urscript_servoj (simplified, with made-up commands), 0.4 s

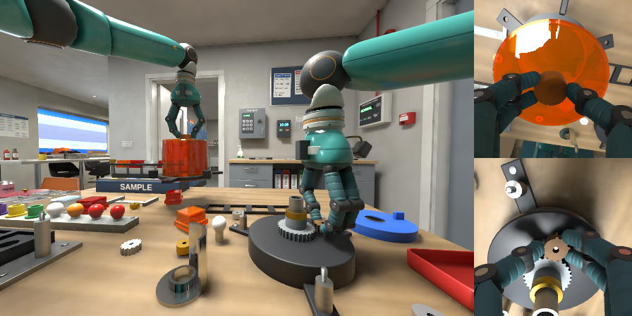R joints 110 43 -74 98 93 -91 -129, 480 -28 53, 1 -2 -100, -88 -47 0, 18, tips 0 -17 145, 12 17 146, -12 19 146. L joints 126 66 -84 57 -75 103 -48, 610 332 226, 0 0 -100, 37 -93 0, 25, tips 0 21 145, 12 -21 146, -12 -23 147. Torso joints 413. Base. Camera 186 28 163, 95 31 -3, 31 -95 0
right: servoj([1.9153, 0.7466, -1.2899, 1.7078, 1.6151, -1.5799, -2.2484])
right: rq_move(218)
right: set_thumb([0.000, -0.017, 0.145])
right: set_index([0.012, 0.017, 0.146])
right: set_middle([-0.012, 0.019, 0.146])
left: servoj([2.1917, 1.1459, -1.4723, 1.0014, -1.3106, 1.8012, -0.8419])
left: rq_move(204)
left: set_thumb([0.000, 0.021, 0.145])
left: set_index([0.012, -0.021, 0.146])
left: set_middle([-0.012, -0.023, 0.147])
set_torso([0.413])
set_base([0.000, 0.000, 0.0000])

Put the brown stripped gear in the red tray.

right: servoj([1.9743, 0.7900, -1.2690, 1.7224, 1.6827, -1.6192, -2.1559])
right: rq_move(249)
right: set_thumb([0.000, -0.006, 0.141])
right: set_index([0.012, 0.009, 0.143])
right: set_middle([-0.012, 0.009, 0.143])
left: servoj([2.1981, 1.1465, -1.4713, 1.0009, -1.3112, 1.8057, -0.8409])
left: rq_move(234)
left: set_thumb([0.000, 0.000, 0.137])
left: set_index([0.012, -0.005, 0.141])
left: set_middle([-0.012, -0.006, 0.141])
set_torso([0.412])
set_base([0.000, 0.000, 0.0001])
